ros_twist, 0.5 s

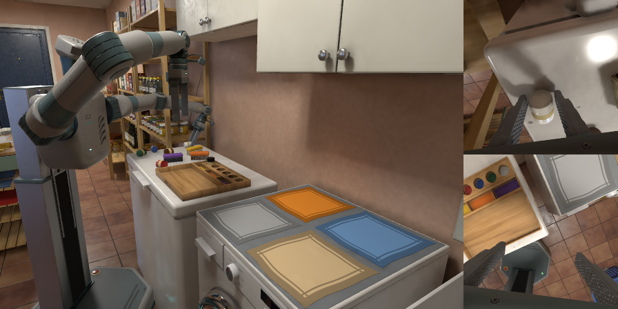R 513 -94 347, 0 0 -100, 0 -100 0, 128. L 368 780 23, -40 -22 -89, 49 -87 0, 50. Base. Camera 771 -1190 505, -6 96 -27, 100 6 0

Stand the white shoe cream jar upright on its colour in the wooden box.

right_twist: {linear: {x: 0.000, y: 0.000, z: 0.000}, angular: {x: 0.00, y: 0.00, z: 0.00}}
right_gripper: {position: 0.128}
left_twist: {linear: {x: -0.001, y: 0.000, z: 0.001}, angular: {x: 0.00, y: 0.00, z: 0.00}}
left_gripper: {position: 0.041}
cmd_vel: {linear: {x: 0.000, y: 0.000}, angular: {z: 0.000}}
